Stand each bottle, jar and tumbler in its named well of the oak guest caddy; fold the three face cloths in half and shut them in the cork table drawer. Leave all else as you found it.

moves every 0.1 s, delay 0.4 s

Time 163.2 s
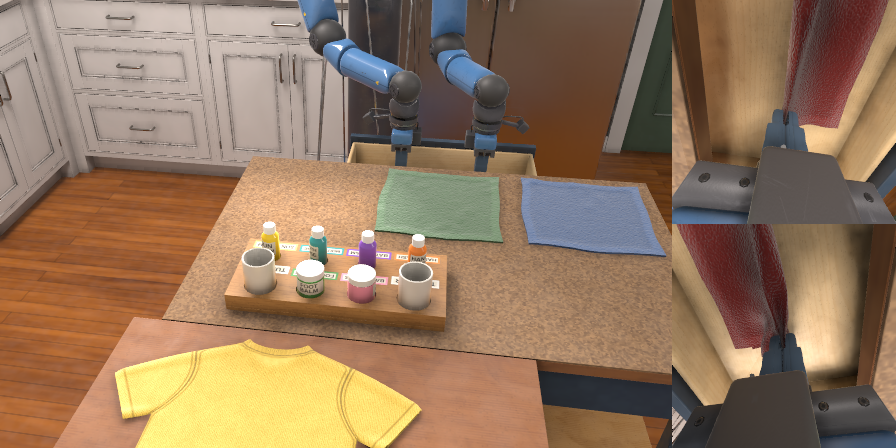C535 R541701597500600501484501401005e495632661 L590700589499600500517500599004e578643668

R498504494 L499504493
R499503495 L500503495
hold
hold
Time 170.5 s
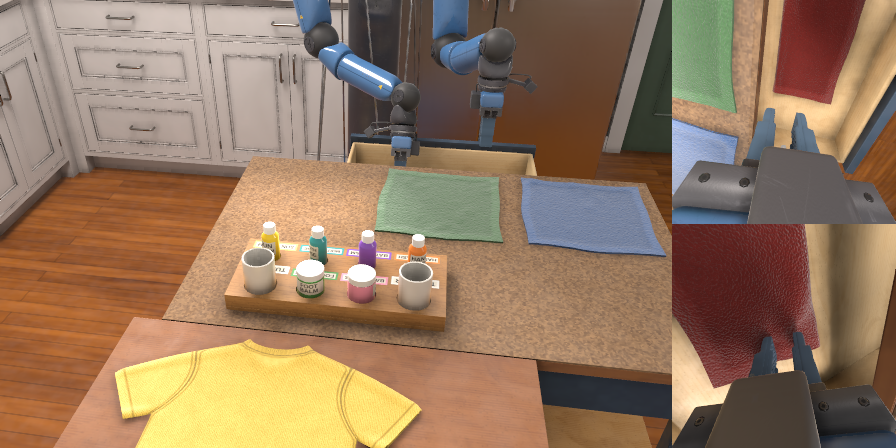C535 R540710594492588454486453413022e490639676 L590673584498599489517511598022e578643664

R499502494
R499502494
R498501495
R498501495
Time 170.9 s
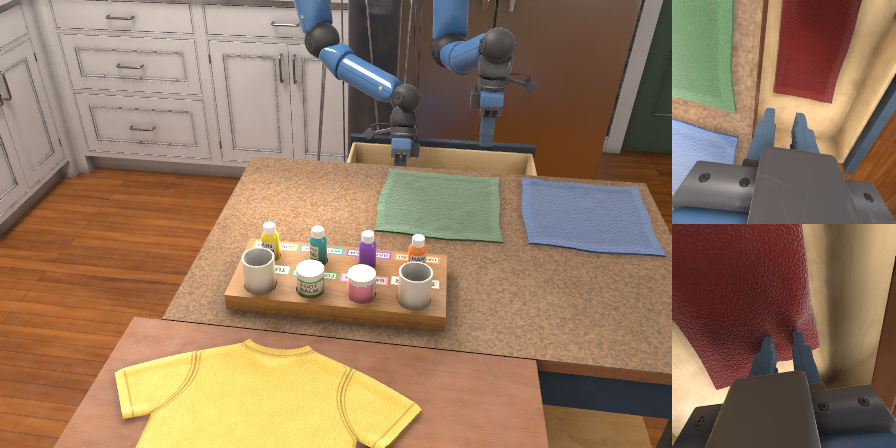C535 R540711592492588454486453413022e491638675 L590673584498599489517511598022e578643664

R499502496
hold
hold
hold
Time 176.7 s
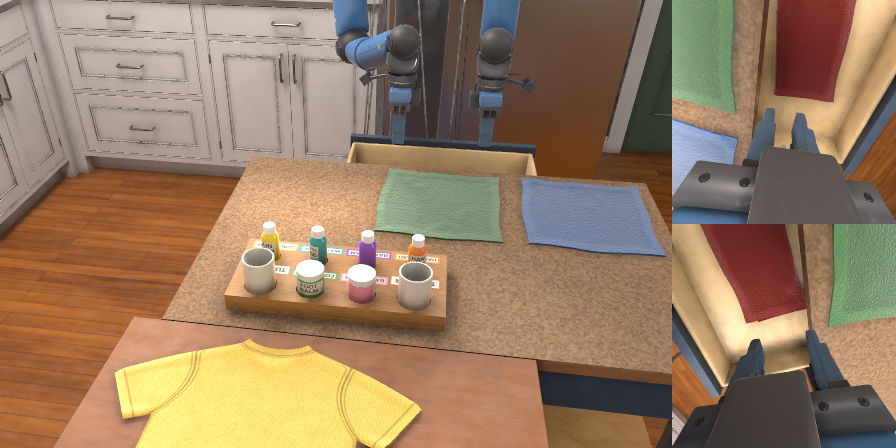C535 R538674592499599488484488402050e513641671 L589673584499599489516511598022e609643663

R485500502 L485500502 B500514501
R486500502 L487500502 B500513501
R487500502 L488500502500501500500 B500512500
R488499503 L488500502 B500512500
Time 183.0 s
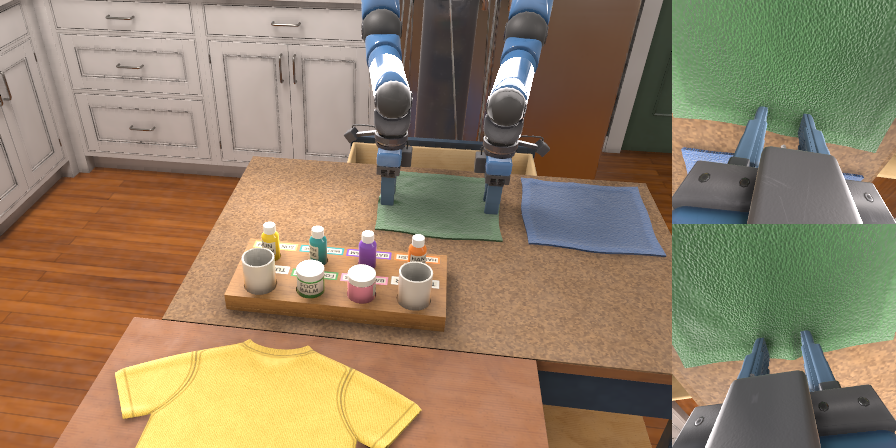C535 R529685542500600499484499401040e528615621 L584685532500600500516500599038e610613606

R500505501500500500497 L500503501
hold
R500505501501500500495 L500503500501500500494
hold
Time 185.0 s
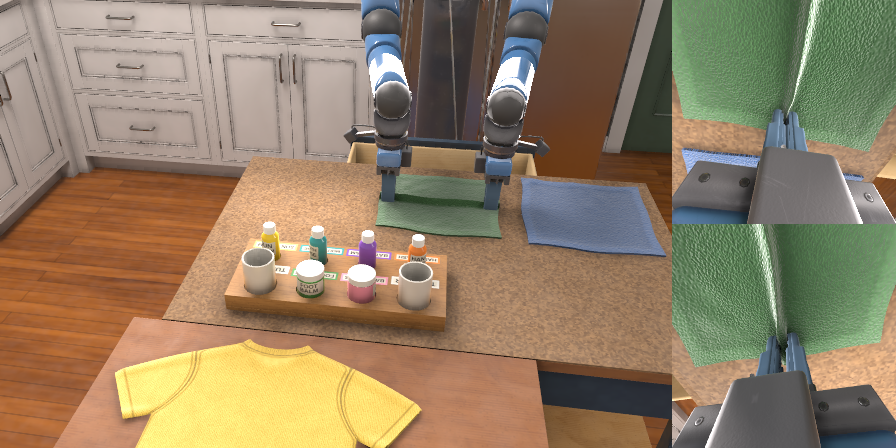C535 R529685542500600500484500401011e528615621 L583685532500600500516500599004e610613606

hold
hold
hold
hold
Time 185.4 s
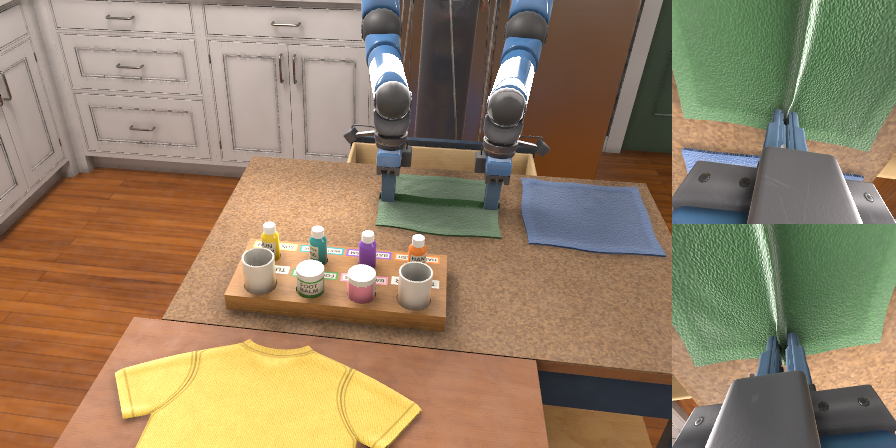C535 R529685542500600500484500401011e528615621 L583685532500600500516500599004e610613606

R500502501500500501500 L500501501
R500499501 L501498501500500500500
R499495500499500500500 L500494500499500500500
R499491501 L500490500
R500487501499500500500 L500487501499500500500
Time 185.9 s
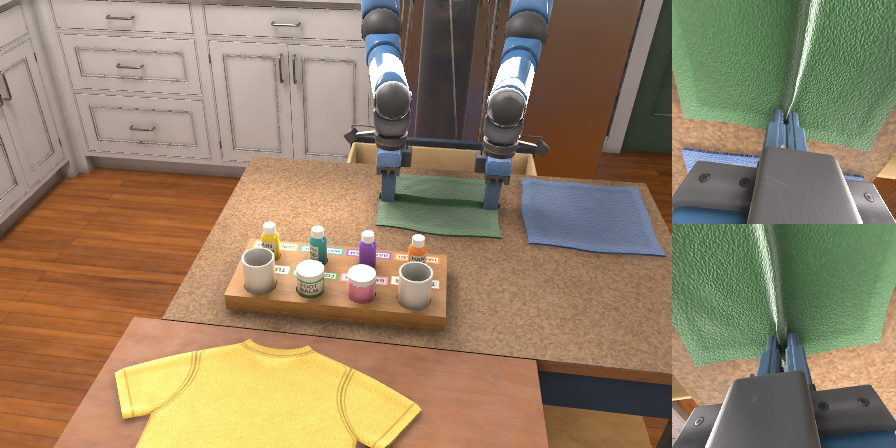C535 R529685542500600500484500401011e528615621 L583685532500600500516500599004e610613606

R500485501498500501500 L500485501498500500500
R500484500498500501500 L500483500498500500500
R500483500498500500500 L500483500498500500500
R500483500498500500500 L501483500498500500500
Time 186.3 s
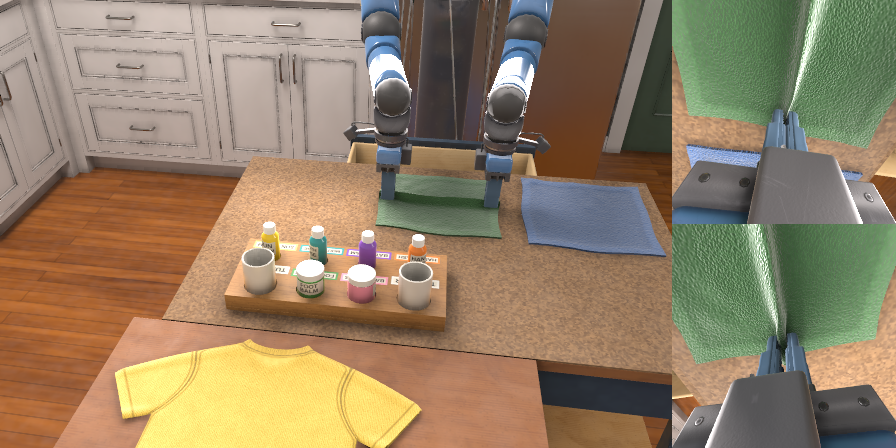C535 R528683542500600499484499401010e528617622 L583682532500600499516501599004e611615607

R500483501498500501500 L500483500498500500500
R501482501498500501500 L500482500498500500500
R501482500498500500500 L500482500498500500500
R500483500498500500500 L500482500498500500500
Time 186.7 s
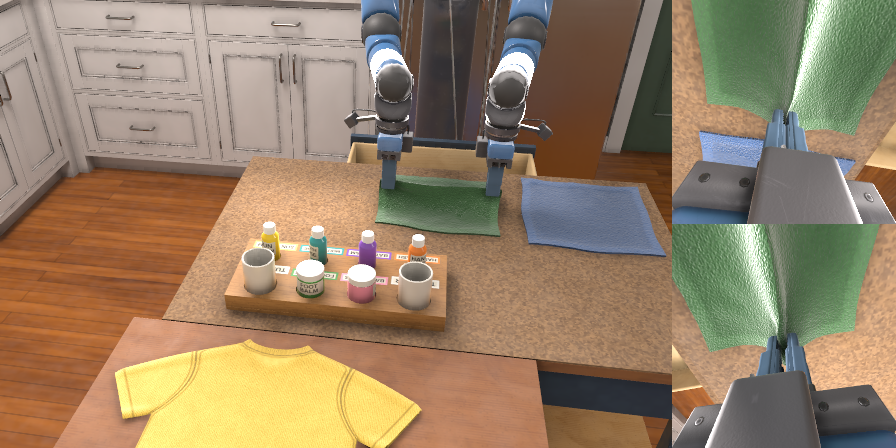C535 R528675542499600496484496401010e528619624 L583675532499600496516504599004e611617609

R499483500 L500483500498500501500
R500482500498500501500 L500483500498500501500
R500482500 L501483500498500500500
R500484500498500500500 L500483500498500500500
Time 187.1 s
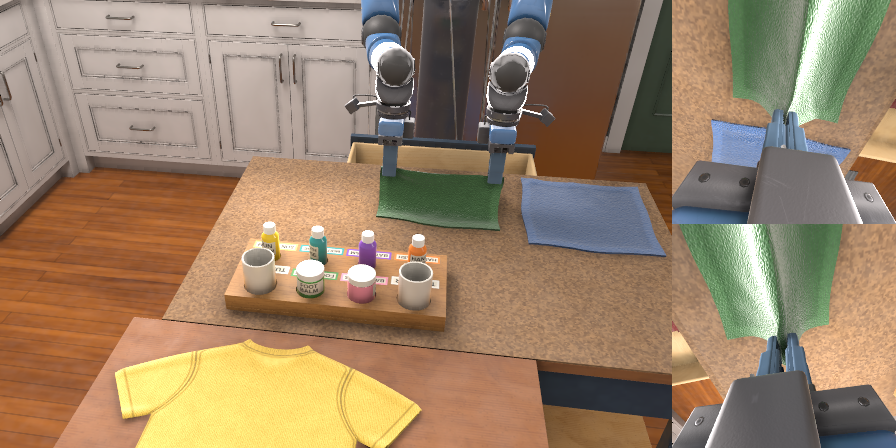C535 R529668542499600492484492402010e528620626 L583667532499600493516507598004e611618610

R500485500498500500500 L500485500498500500500
R500487500 L500487500498500500500
R501489500499500500500 L500489501
R501491500 L500491500499500500500
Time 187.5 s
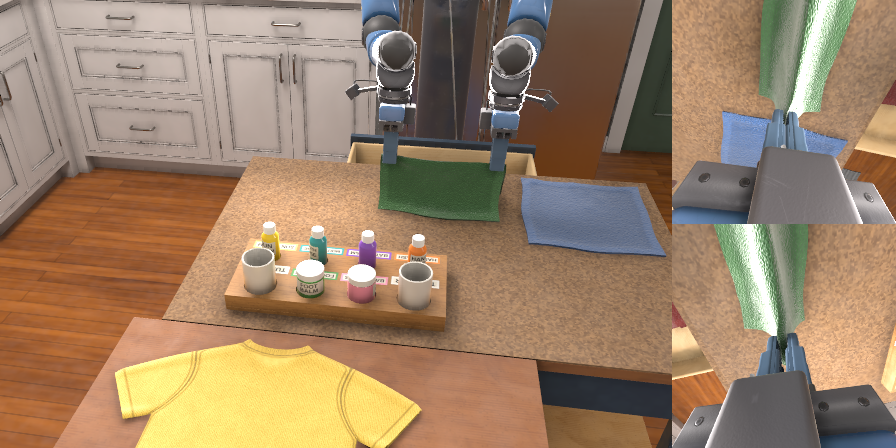C535 R529660542498599490484490402010e528620626 L584660532499599490516510598004e611619611

R500493501499500500500 L500493500
R500495500 L500496500
hold
L500500500499499500500
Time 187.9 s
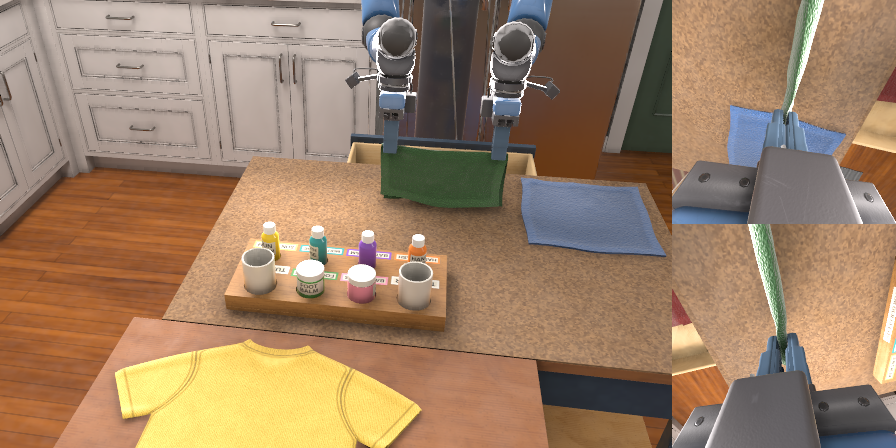C535 R529654542498599487484487402010e528620626 L583654532498599488516512598004e611618611

hold
hold
hold
hold
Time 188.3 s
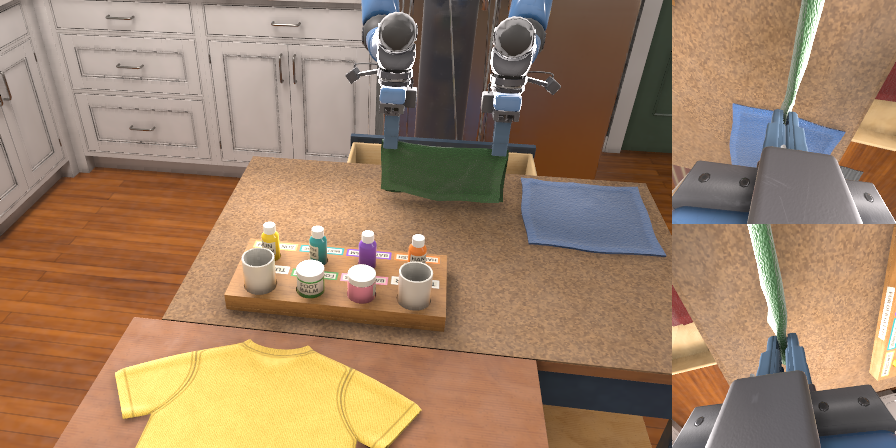C535 R529652542498599487484486402010e528620625 L583652532498599487516513598004e611618611

hold
hold
hold
hold
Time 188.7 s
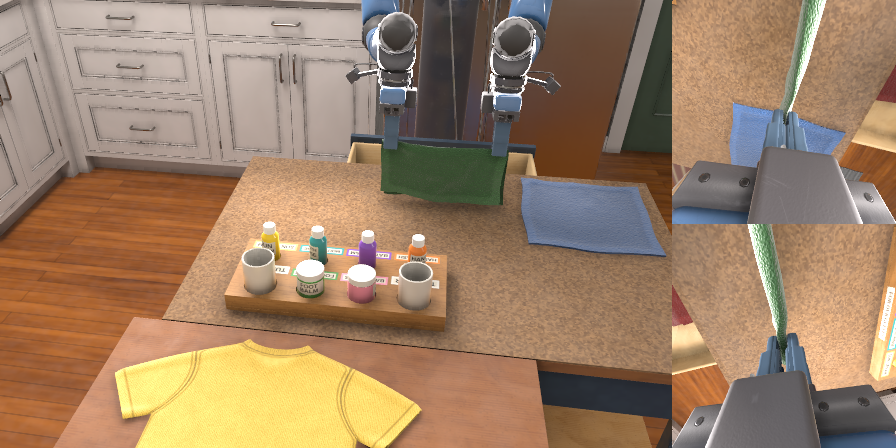C535 R529652542498599487484486402010e528620625 L583652532499599487516513598004e611618611

hold
hold
hold
hold
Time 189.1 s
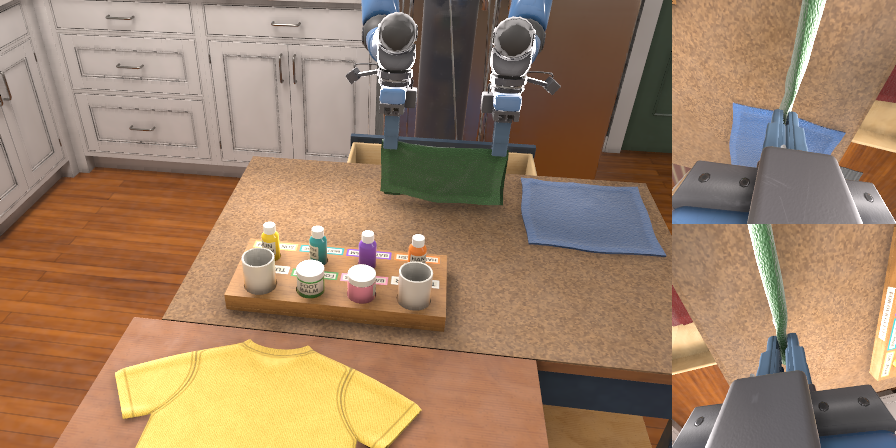C535 R529652542498599487484486402010e528620625 L583652532499599487516513598004e611618611

hold
hold
hold
hold
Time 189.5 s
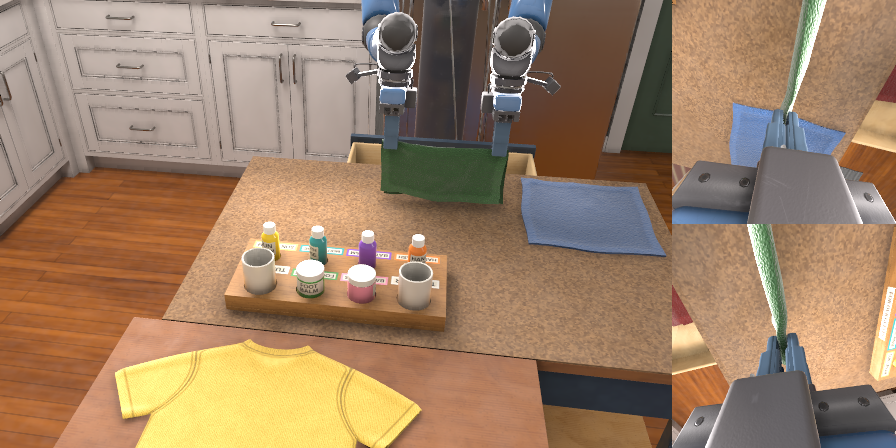C535 R529652542498599487484486402010e528620625 L583652532499599487516513598004e611618611

hold
hold
hold
hold
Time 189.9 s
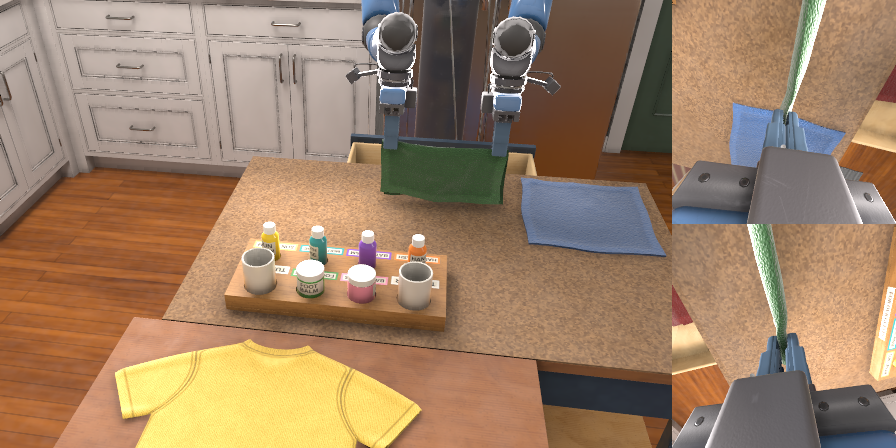C535 R529652542498599487484486402010e528620625 L583652532499599487516513598004e611618611

hold
hold
hold
hold
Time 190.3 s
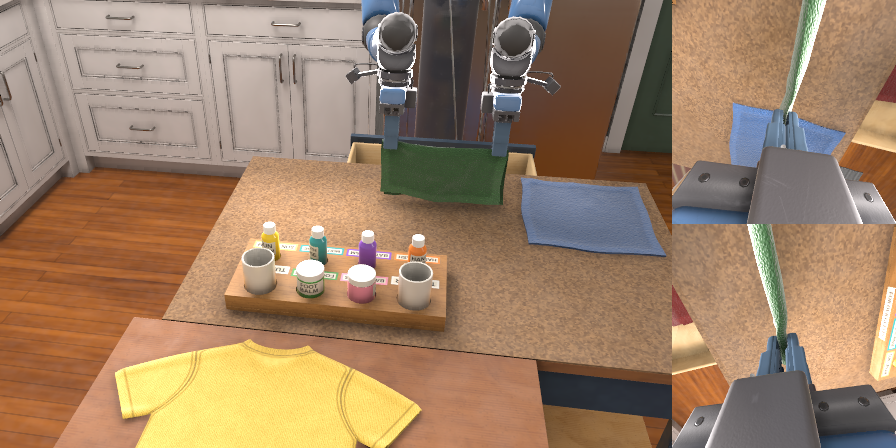C535 R529652542498599487484486402010e528620625 L583652532499599487516513598004e611618611

hold
R500499504499500501500 L501499504499500501500
R501499508498500501500 L502498508498500501500
R502498512497500500500 L502498512498500500500
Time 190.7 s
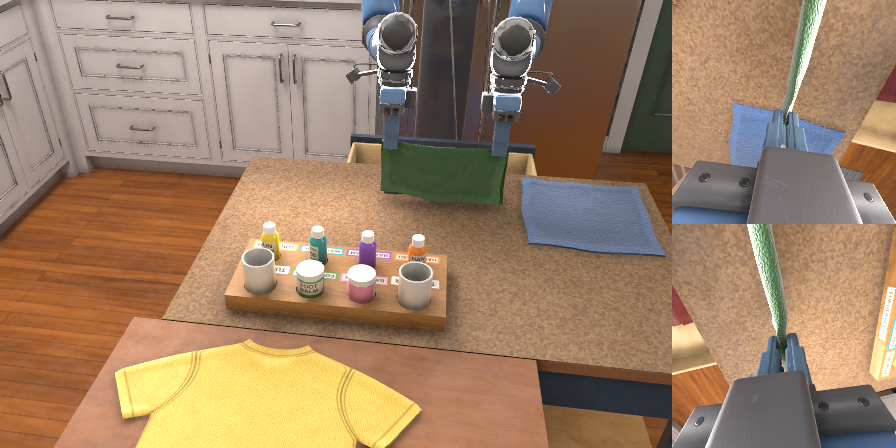C535 R529652542498599487484486402010e528620625 L583652532499599487516513598004e611618611

R503497515497500500500 L502497514497500500500
R503497517497500501500 L503497517496501501500
R503497520496500501500 L504497521496501501500
R504497523495500501500 L505497524495500501500
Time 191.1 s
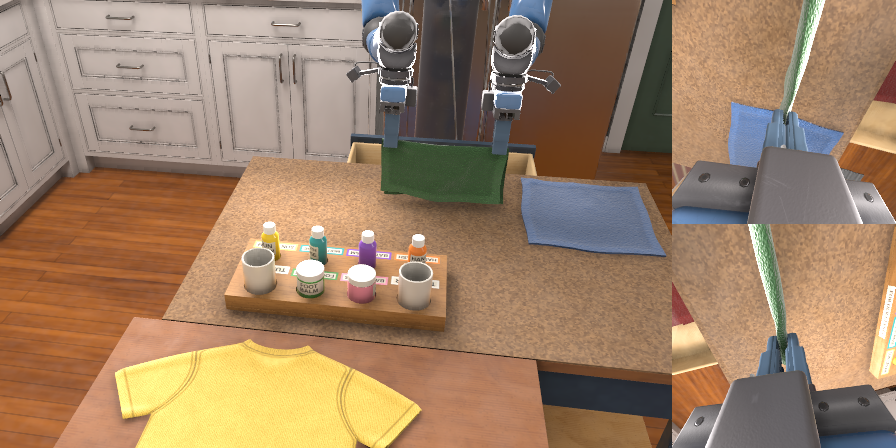C535 R529652543497599485484485402010e529621627 L584652533498599485516515598004e612620613

R505497526495500501500 L505497526494500501500
R505497529495500501500 L505497530494500501500
R506498531494500501500 L506498532494500501500
R506500533495500501500 L506500533495500501500
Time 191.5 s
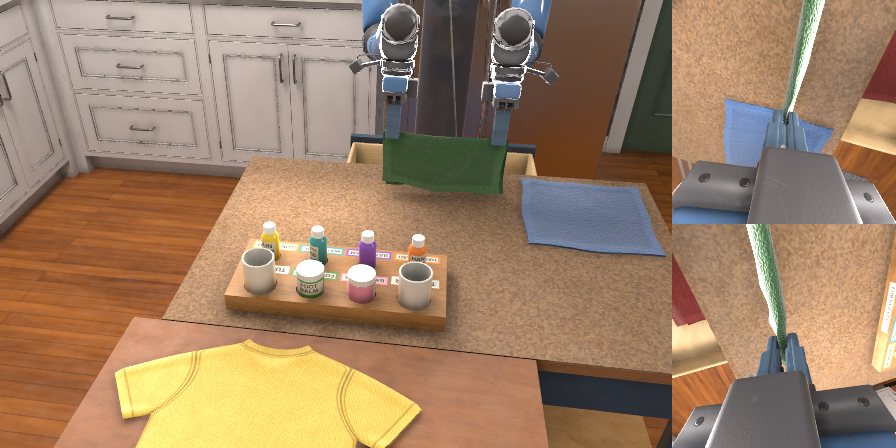C535 R530651551496598480484479403010e529627635 L585651541497598480516520597004e614626620

R506502534497500500500 L506502534497500500500
R506503534498500500500 L507503534497500500500
R506505533498500501500 L507505533497500501500
R506511531 L506510532
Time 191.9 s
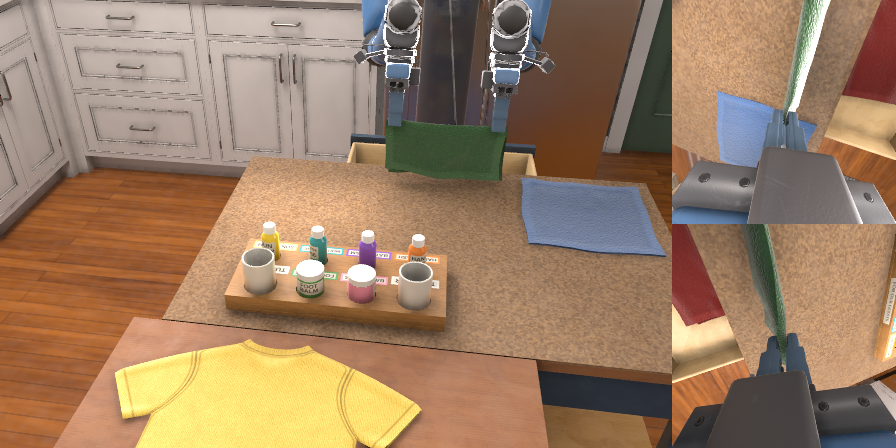C535 R533650565495595470485469406010e530635648 L588650555495595470516530594004e618635633

R505518527 L505517528
R503526518502500499500 L503525519502500499500
R501531508505500499500 L502531509505500499500
R500531502506501499500 L501532502506500499500
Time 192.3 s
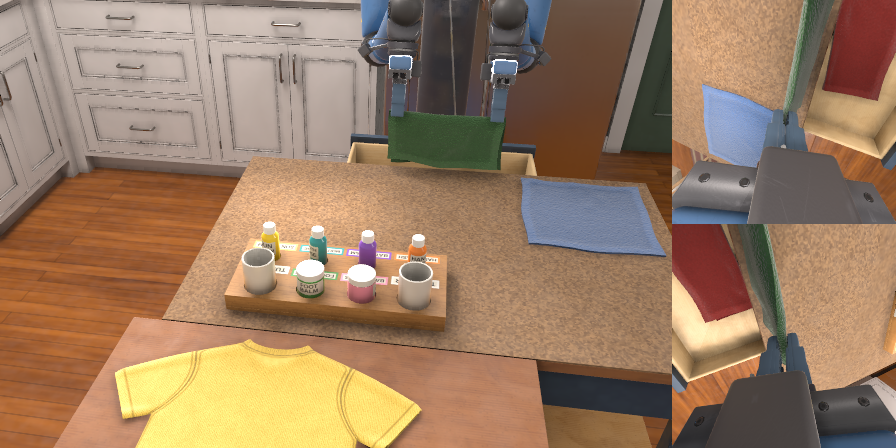C535 R536652580494594466485466407010e530641663 L591652570494594466515534593004e623640648

R500529500506500499500 L500529500506500499500
R500525500506500499500 L500525500506500499500
R500521500505500499500 L500521500505500499500
R500517500504500499500 L500518500504500499500
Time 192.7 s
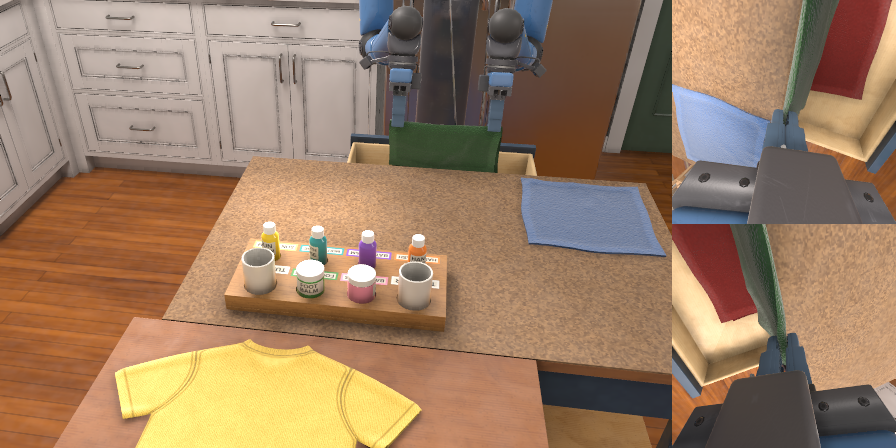C535 R537664587494596471485470406010e529643674 L592663577495596471516530594004e627643658

R500514500503500499500 L500515500503500500500
R500511499503500500500 L500511500503500500500
R500508499502500500500 L500508500
R500506501 L500507500501500500500
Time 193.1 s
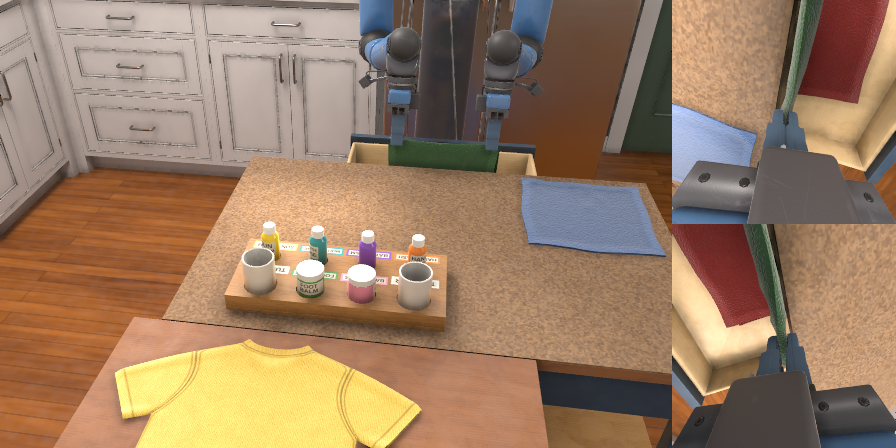C535 R537675586496598479484479404010e529643674 L592674577496598479516522596004e627643658

R500507503 L500507502
R500509504 L501508504
R500510505 L501510505501500499500
R501511507 L501511507
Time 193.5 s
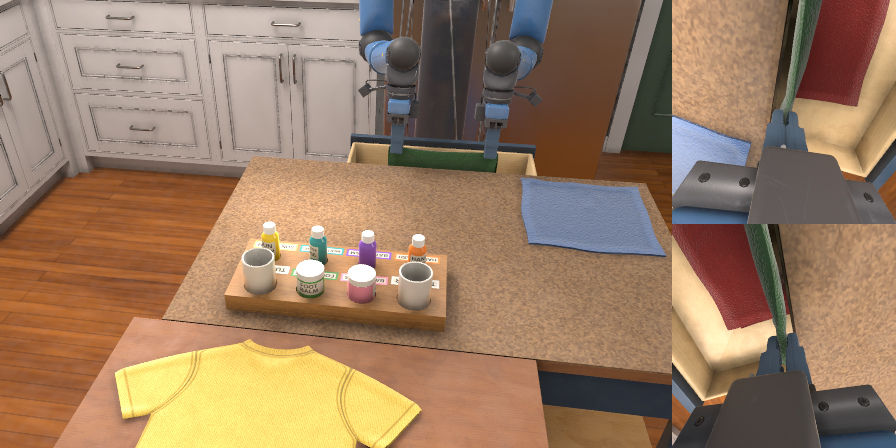C535 R537679586496598482484482403010e529643673 L592678577497598482516518597004e627643657

R502512509501500500500 L502512510501500500500
R502511511 L502511512501500500500
R502509512501500500500 L502509512501500500500
R502508513 L502508513
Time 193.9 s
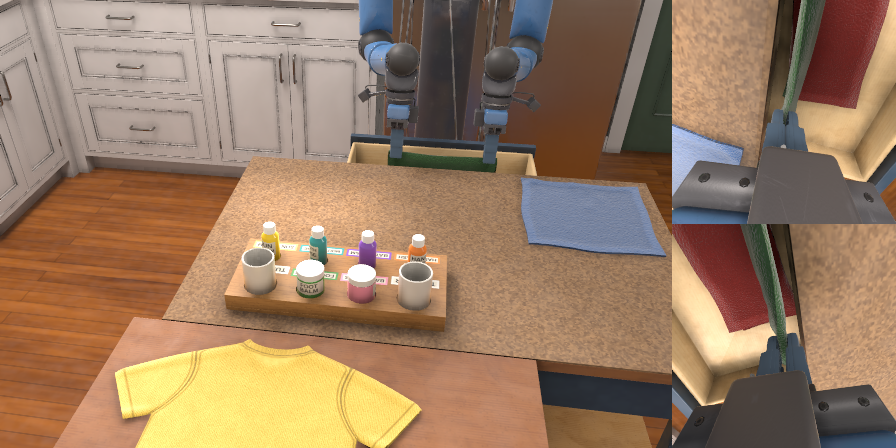C535 R537683588497598482484482403010e529643675 L592683579497598483516517597004e628643658

R502507514501500499500 L502508514501500500500
R502507514 L503507514
R502507514501500500500 L503506514501500500500
R502507514 L502507514
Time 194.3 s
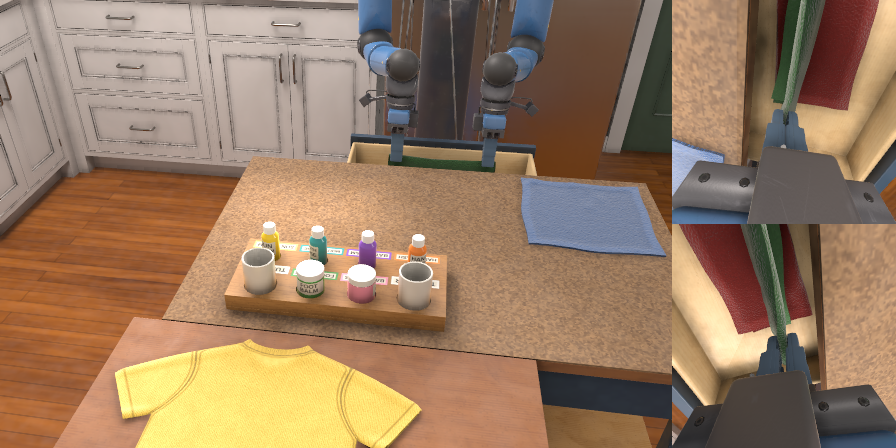C535 R538688593496599484484484403010e528643679 L593688584497599484516516597004e630643663

R502507514501500500500 L502508514502500500500
R502508513 L503508514
R502508513 L502508513
R502508513501500500500 L502508512501500499500
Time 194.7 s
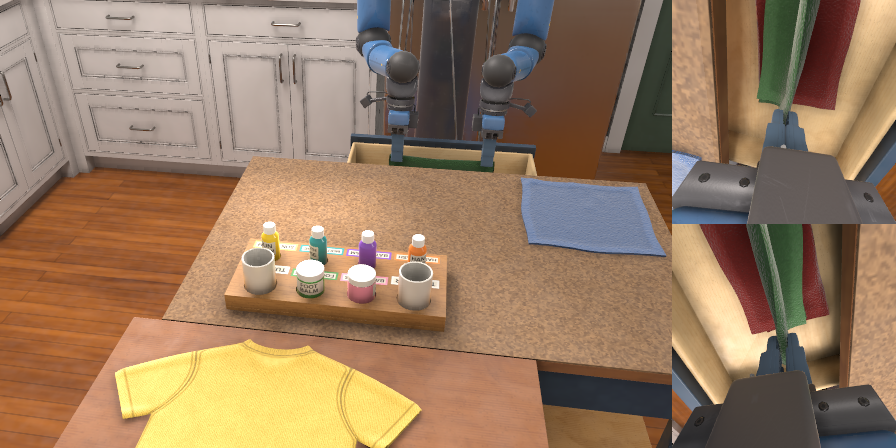C535 R539691599497599485484485402010e527644685 L594691590497599485516515598004e632644668

R502509513 L502509512
R502510512 L502510512
R502510512501500500500 L502510512501500500500
R502510511 L502510512
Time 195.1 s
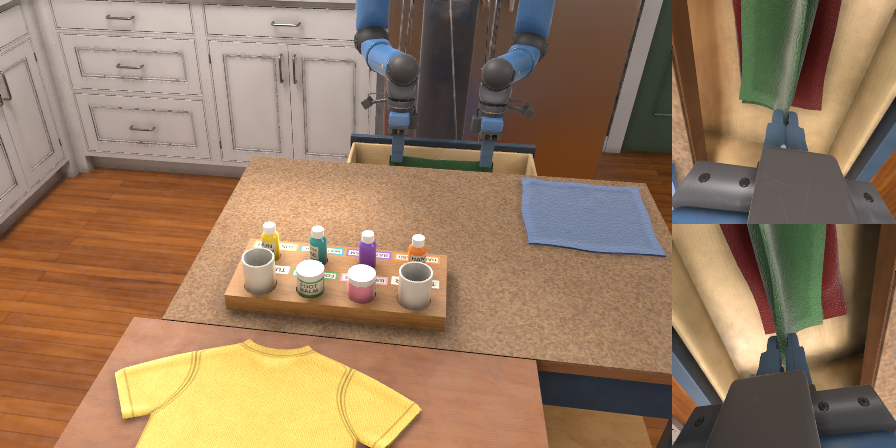C535 R540695605497599486484486402010e526644690 L595695596497599487516514598004e635644673

R502511510 L502511511501500500500
R501512510501500499500 L502512510501500500500
R501512509 L502512509
R501511508501500500500 L501511508501500500500
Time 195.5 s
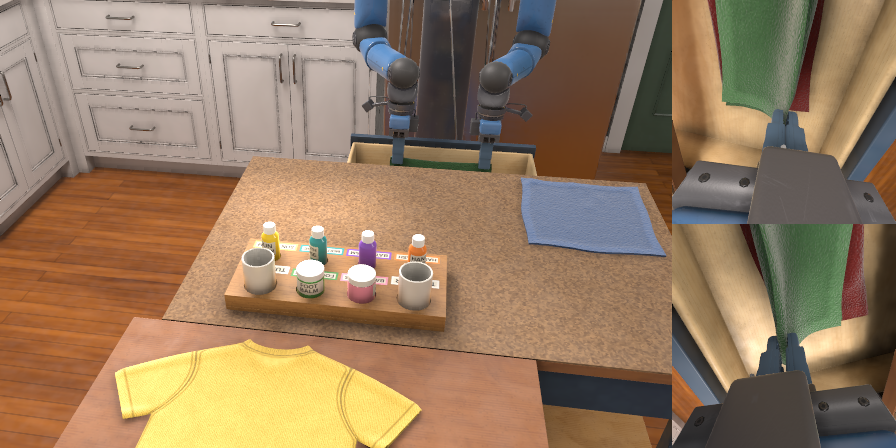C535 R541699610497599487484487402010e525643695 L596699601498599488516513598004e637643677

R501510507 L501510507
R501508505 L501508505501500500500
R501505503501500500500 L501505503
R500503501 L500502502
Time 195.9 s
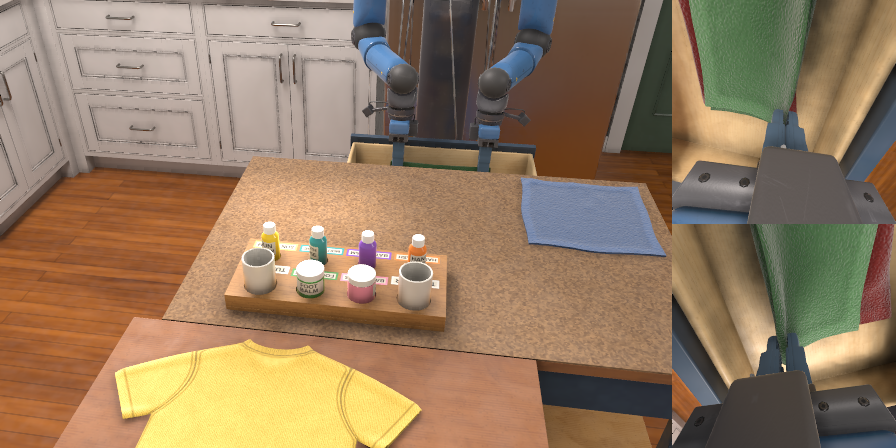C535 R541705614498599489484488402010e524643698 L597704605498599489516512598004e639643680

L500501501
hold
hold
R500499501500500500516 L500499500500500500522
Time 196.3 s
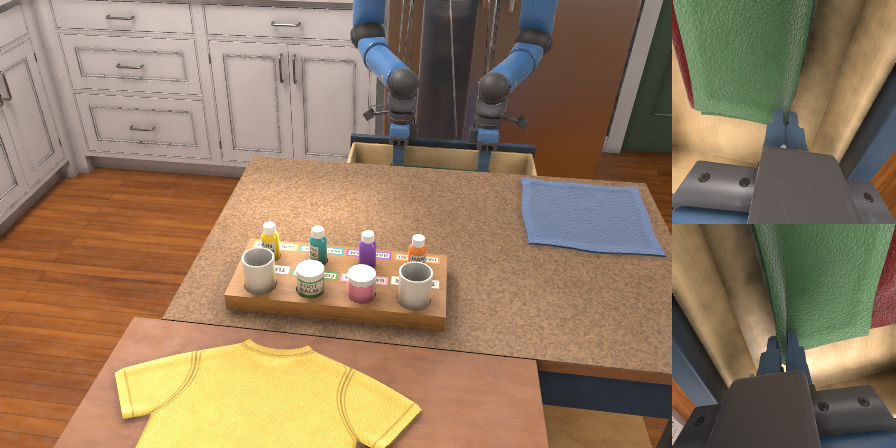C535 R542708616498599490484489402010e524643700 L597707607498599489516511598004e640643681

hold
hold
hold
L500500500
hold
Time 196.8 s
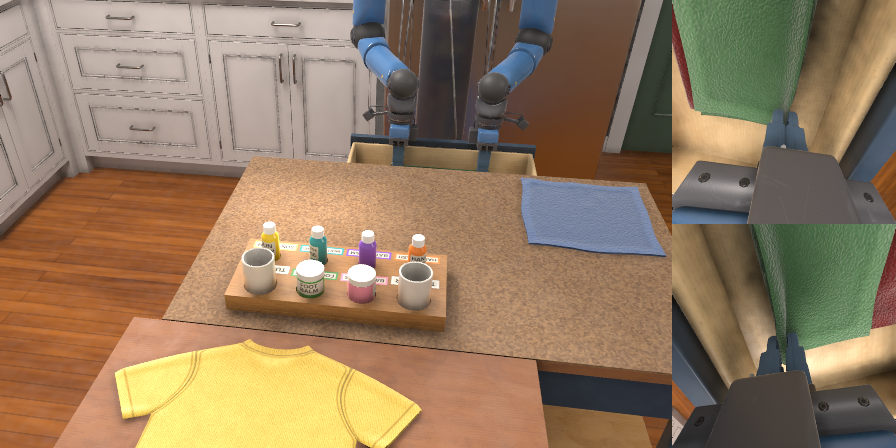C535 R542708616498599490484490402010e524643699 L597707607498599489516511598005e640643681

hold
hold
hold
hold
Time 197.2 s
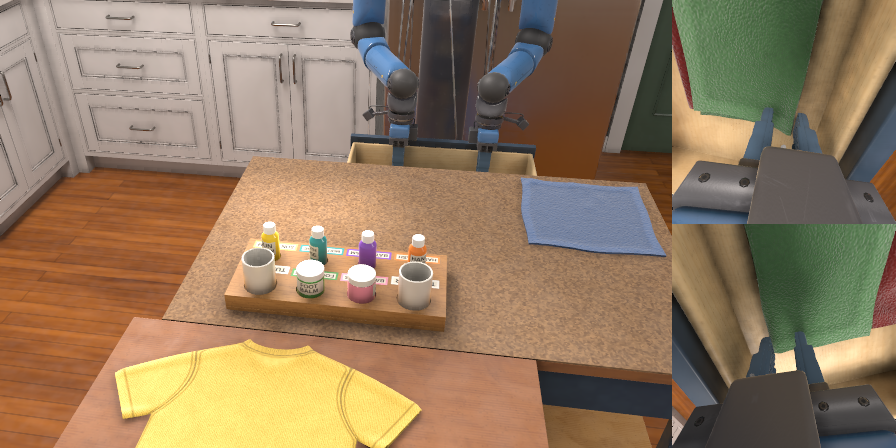C535 R542708616498599490484490402026e524643700 L597707607498599489516511598026e640643681

hold
L500500499
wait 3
R500496500 L500496501
R500492500 L500492501
R500489500 L500489501
R500486501 L500486501
R500482501 L500482500
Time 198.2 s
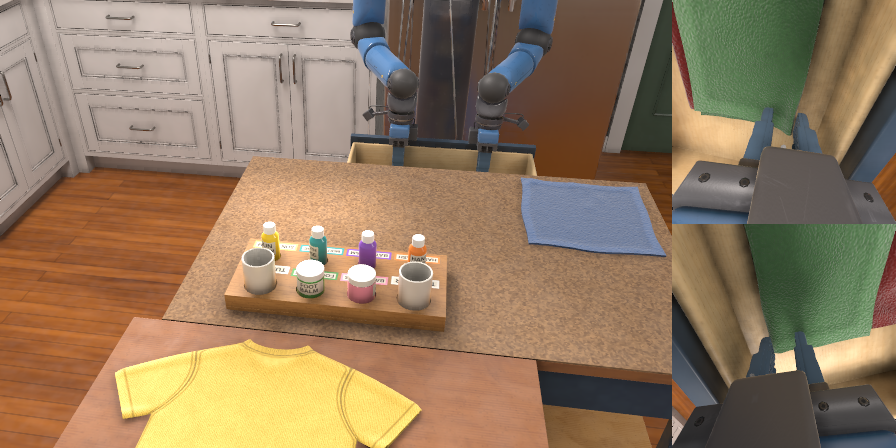C535 R542708616498599490484490402026e524643700 L597708607498599489516511598026e640643681

R500478500 L500479500501500499500
R500475497 L499476498
R500474494 L498474494
R499474490499500500500 L498474490499500500500
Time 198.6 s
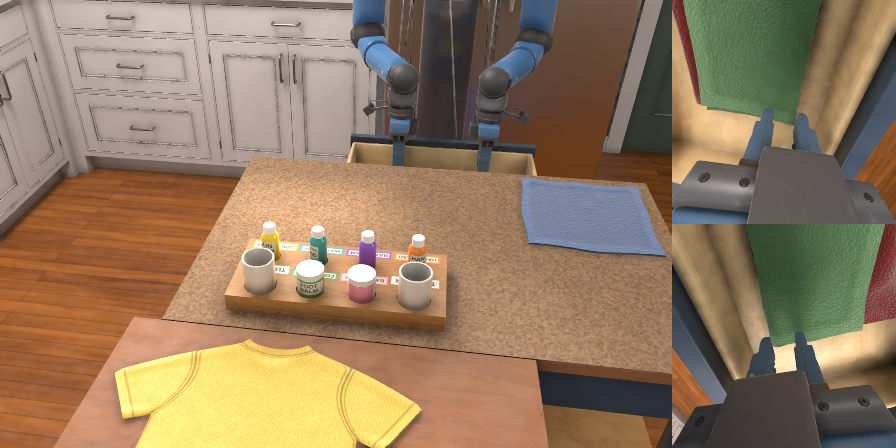C535 R542703616498599490484489402026e524643700 L597703607498599489516511598026e640643681

R498475487 L498475487
R497477485499500500500 L498477484499500500500
R497478483499500500500 L497478482
R497480483499500500500 L497480483499500500500
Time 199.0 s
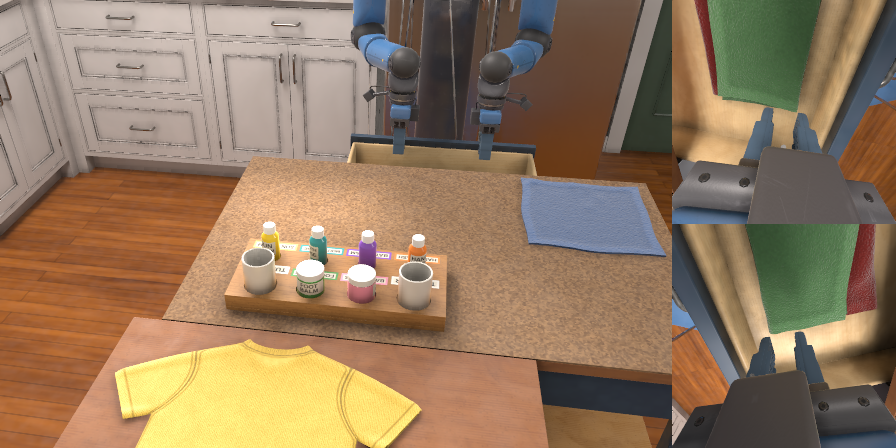C535 R542693615498599490484489402026e524643698 L596693606498599490516510598026e639643679

R497482484499500500500 L497482485
R498484486 L498484487499500500500
R499487489499500500500 L498487489
R499490492 L499490491
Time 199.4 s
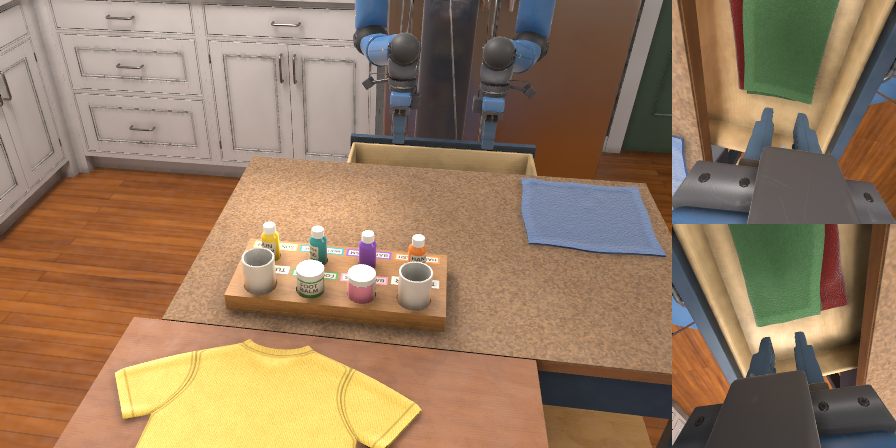C535 R541683610498599488484488402026e526644692 L596683600498599488516512598026e635644673

R499492494 L499492494
R499496497 L499496497499500500500
hold
hold
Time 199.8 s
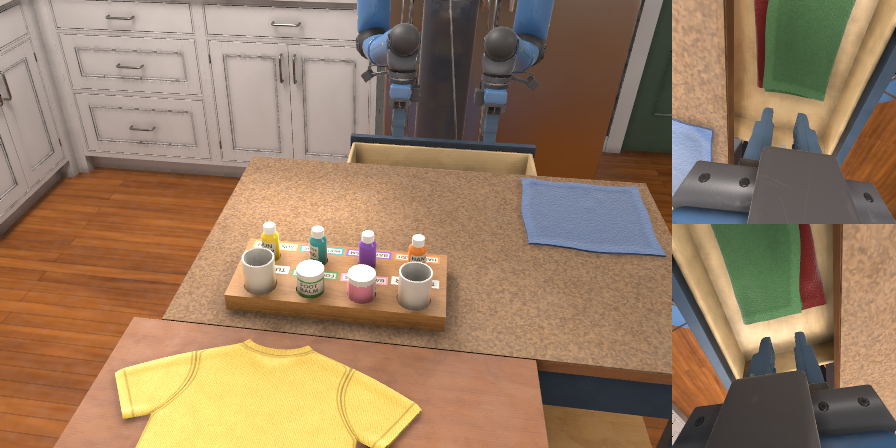C535 R539675602498599486484486402026e527644685 L594675594498599487516513598026e632644667

hold
B500502500
B500510500
B500521500
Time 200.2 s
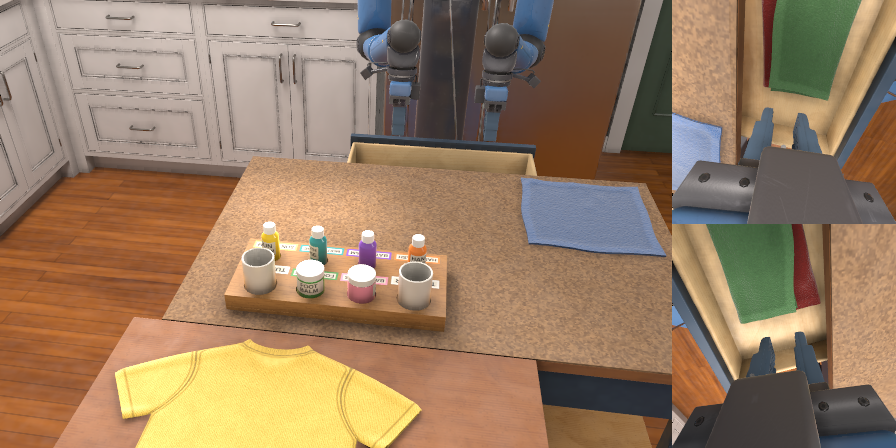C535 R539673601498599486484486402026e528644683 L594673592498599486516514598026e631644665

R503499500500500501500 B500531500
B500540500
B500548500
B500553500
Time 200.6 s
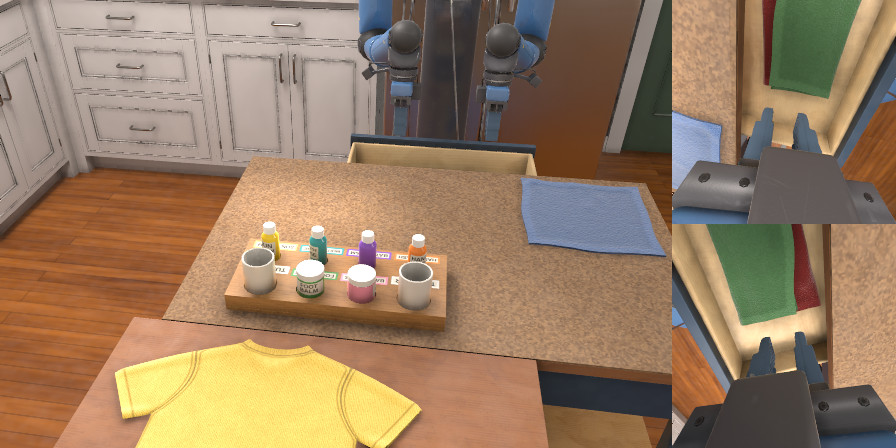C535 R541673601499599486484486402026e529644682 L596673591499599486516514598026e632644665

B500555501
B500555501
B500554500
B500550500
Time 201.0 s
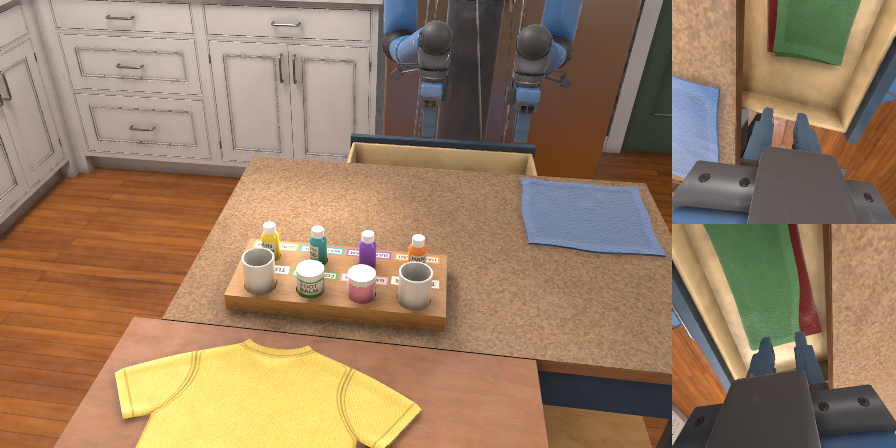C535 R560673598498599486484486402026e546644680 L615673588498599486516514598026e649644662

B500545500
B500538500
R498500500 B500529500
B500518500
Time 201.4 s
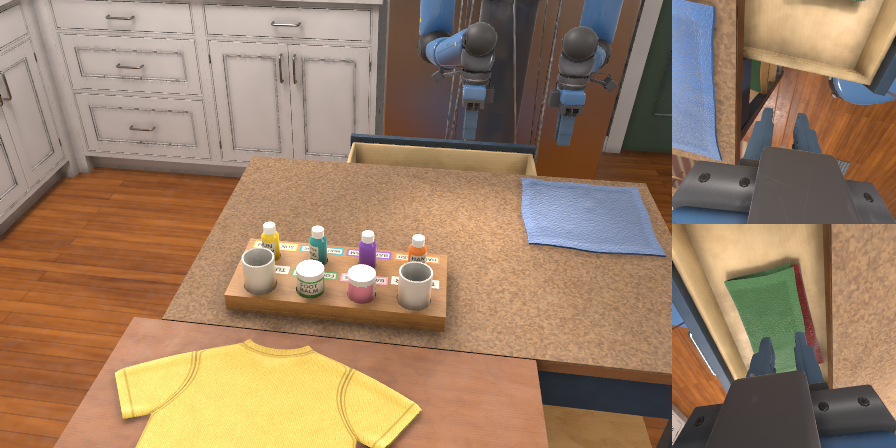C535 R585673594498599486484486402026e570644676 L639673584498599486516514598026e673644659

B500508500
hold
hold
hold
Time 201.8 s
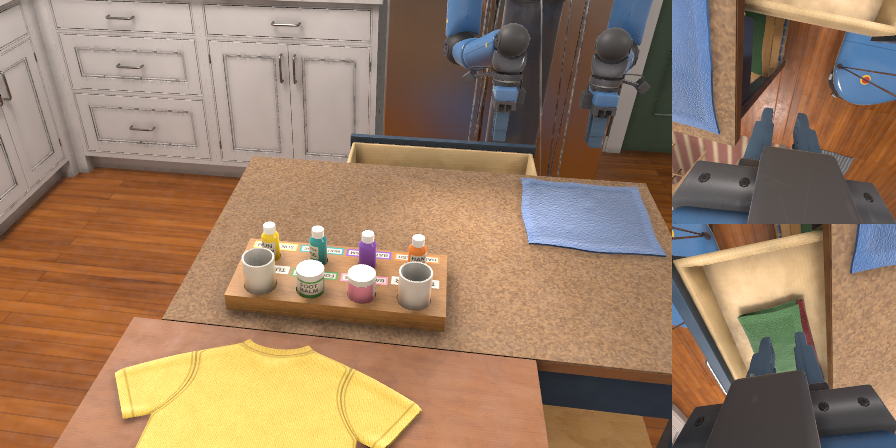C535 R600673591497599486484486402026e587644673 L655673582498599486516514598026e690644656

hold
hold
R501500495 L502500495 B500500500
R501500489501500500503 L501500489501500500503
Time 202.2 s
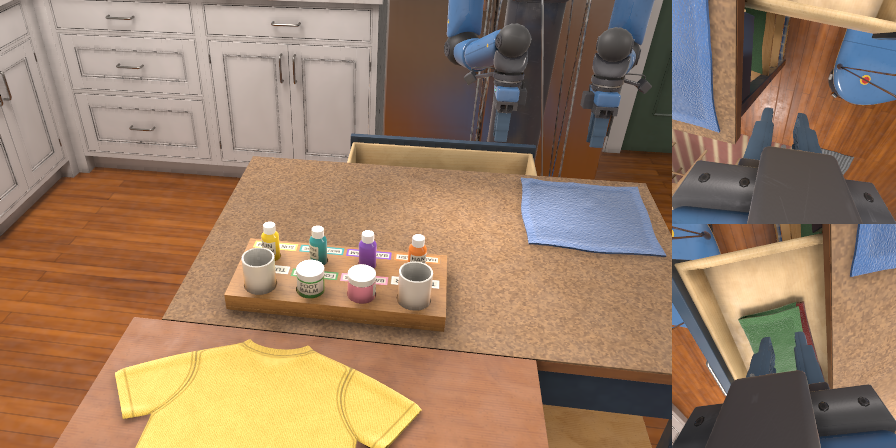C535 R600673591498599486484486402026e589644672 L655673582498599486516514598026e692644656

R501501483 L500501483
R501501479501500500506 L501501478501500500506
R502501473502500500500 L503501472502500500500
R503501468502500499504 L504501467502500499504
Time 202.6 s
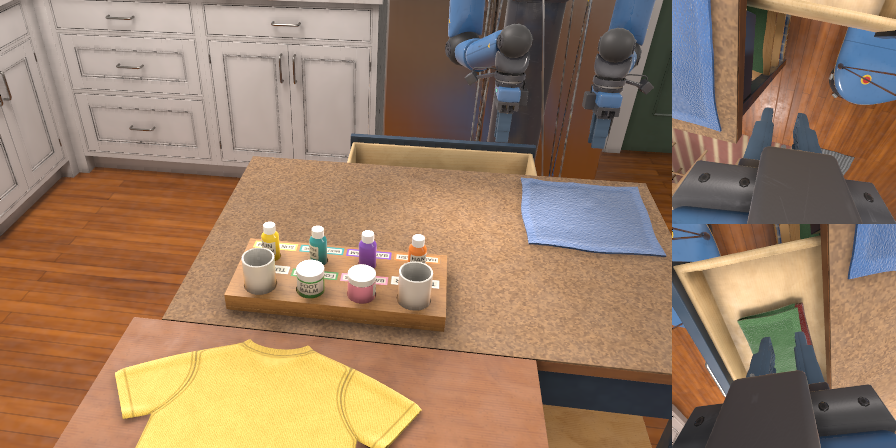C535 R601673589497599486484486402026e589644672 L656673581498599487516514598026e692644655

R504502463502500499500 L504502462502500499500
R504502459503500500504 L503502459503500500504
R504501457503500500500 L503502457503500500500
R504501457502500499504 L504501456502500500504
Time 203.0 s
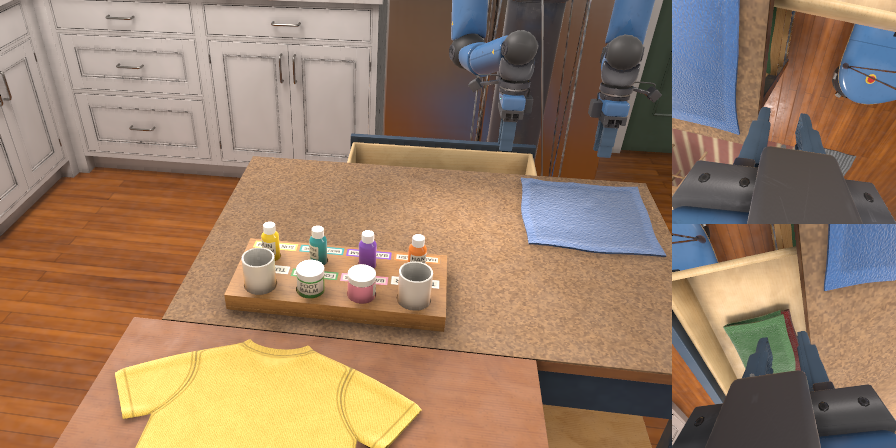C535 R601674579498599489484489402036e591642662 L656674570498599489516511598036e688643647

R504501457502500499500 L505501456502500500500
R504501458503500500504 L505501457502500499503
R504501458502500500500 L504501458502500499500
R503502460502500499500 L503502460502500500503
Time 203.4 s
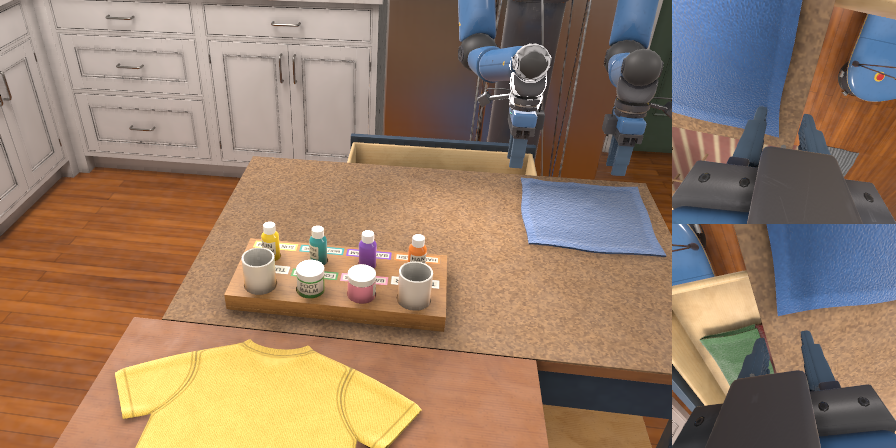C535 R603675561499600494484493402044e593637644 L658675551499600494516506598044e684638630

R502505466502500499500 L502505464502500500500
R502509472501500500500 L502508471
R501513480 L501512480
R501514487500500500503 L500514487500500500500
